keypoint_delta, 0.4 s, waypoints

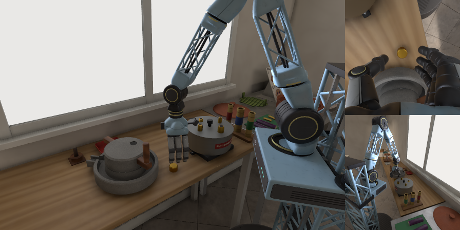R 25 564 817, 2 100 -7, 17 -7 -98, 75, tips 0 -50 176, 30 48 178, 0 48 178, -30 48 178. Camera 657, 1 42 91, 100 -2 0

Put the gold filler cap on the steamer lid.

R495512496489499502508499497t500500500i500500500m500500500r500500500
